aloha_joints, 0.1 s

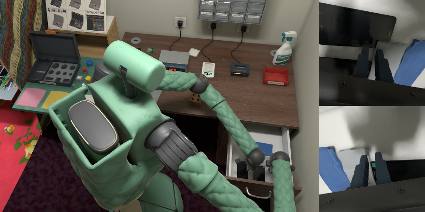R joints 26 62 -56 101 59 -58 -96, 648 -429 38, 17 15 -97, -73 -65 -22, 13. L joints 61 -11 -109 75 55 -81 49, 564 -336 37, 17 15 -97, 72 65 23, 13. Torso joints 698. Base. Camera -247 -638 1673, 33 49 -81, 79 -62 -5
[1.070, -0.187, -1.897, 1.308, 0.959, -1.420, 0.849, 0.11, 0.447, 1.074, -0.980, 1.761, 1.028, -1.008, -1.681, 0.12, 0.698, 0.000, 0.000, 0.000]

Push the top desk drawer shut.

[1.074, -0.182, -1.889, 1.319, 0.964, -1.424, 0.848, 0.11, 0.450, 1.079, -0.979, 1.768, 1.034, -1.016, -1.681, 0.12, 0.698, 0.000, 0.000, 0.000]
